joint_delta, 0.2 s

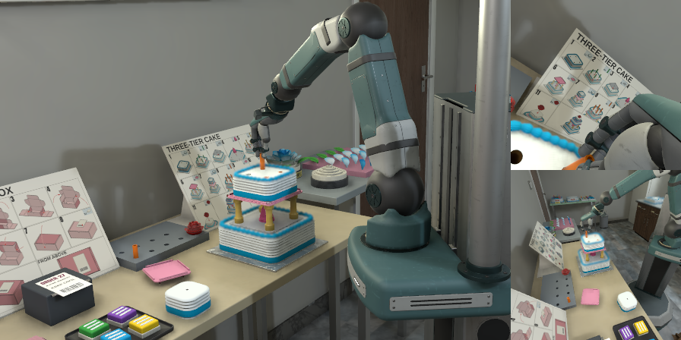R joints 64 12 109 18 -3, 321 -496 1031, 1 -9 -100, 48 -87 8, 5, tips 16 37 125, 24 56 126, 7 57 126. Torso joints 570. Base. Camera 332 1171 1413, 1 -97 -25, -100 1 -5

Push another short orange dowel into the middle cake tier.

R500501500499502495t500508498i499496499m500496499 B500500500
